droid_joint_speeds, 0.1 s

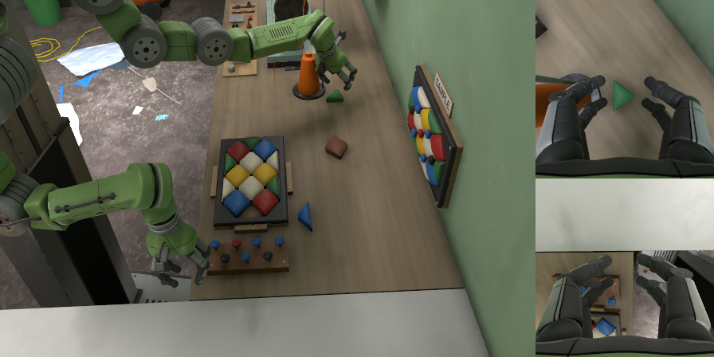R joints 0 -48 50 109 131 133 -58, 320 -194 871, 10 0 -100, -98 -16 -10, 34, tips 18 -25 146, 18 25 147, -18 25 147, -18 -25 147. L joints 34 22 40 27 146 75 -81, 582 602 856, 24 41 -88, 87 -50 0, 54, tips 18 35 147, 18 -35 147, -18 -35 147, -18 35 147. Torso joints 737. Base. Camera 643 -774 1704, -17 72 -68, 98 17 -6

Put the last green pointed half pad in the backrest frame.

[-0.01, 0.00, 0.00, 0.00, 0.00, 0.00, 0.01, 0.73, 0.000, 0.000, 0.000, 0.000, 0.000, 0.000, 0.000, 0.000, 0.000, 0.000, 0.000, 0.000, 0.01, 0.15, -0.20, -0.08, 0.04, -0.16, 0.07, 0.57, 0.000, 0.000, 0.000, 0.000, 0.000, 0.000, 0.000, 0.000, 0.000, 0.000, 0.000, 0.000, 0.000, 0.000, 0.000, 0.00]
